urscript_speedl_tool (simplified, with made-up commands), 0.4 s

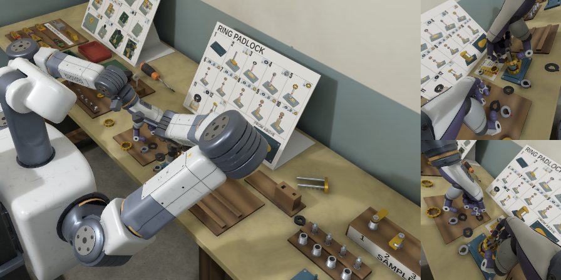R -85 901 1006, -15 99 6, 37 0 93, 17, tips 17 24 106, 17 68 108, 6 44 66, -10 42 59, -21 41 53. L -162 928 1099, 2 99 -16, -100 0 -10, 22, tips 17 -21 106, 17 -73 108, 6 -43 74, -9 -40 66, -21 -39 59. Base. Camera 952, 1 64 77, 100 -1 0

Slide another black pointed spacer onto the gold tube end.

right: speedl(in_tool([-0.002, 0.000, 0.014, 0.00, 0.00, 0.00]), a=5)
right: rq_move(218)
right: set_thumb([0.000, 0.000, 0.000])
right: set_index([0.000, 0.000, 0.000])
right: set_middle([0.000, 0.000, 0.000])
right: set_ring([0.000, 0.000, 0.000])
right: set_little([0.000, 0.000, 0.000])
left: speedl(in_tool([0.000, 0.000, 0.000, 0.00, 0.00, 0.00]), a=5)
left: rq_move(196)
left: set_thumb([0.000, 0.000, 0.000])
left: set_index([0.000, 0.000, 0.000])
left: set_middle([0.000, 0.000, 0.000])
left: set_ring([0.000, 0.000, 0.000])
left: set_little([0.000, 0.000, 0.000])
set_base([0.000, 0.000, 0.000])
